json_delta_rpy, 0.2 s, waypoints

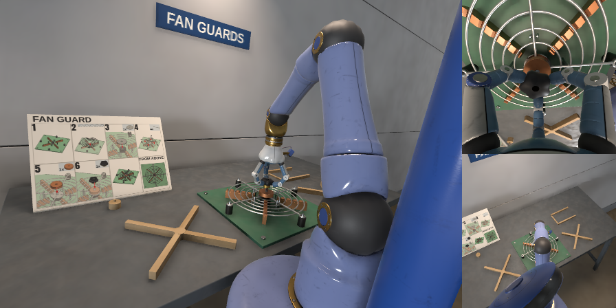R 456 -213 87, 0 -1 -100, -82 57 -1, 38, tips 0 -30 132, 22 13 132, -23 12 132. Base. Camera -96 388 395, 77 -59 -25, -58 -81 10

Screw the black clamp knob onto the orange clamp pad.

{"arm": {"position": {"x": -0.7, "y": -2.1, "z": -1.2}, "grip": 0.16, "thumb": {"thumb_x": 0.0, "thumb_y": 12.3, "thumb_z": -6.7}, "index": {"index_x": -10.0, "index_y": -9.0, "index_z": -7.0}, "middle": {"middle_x": 11.0, "middle_y": -10.0, "middle_z": -7.0}}}
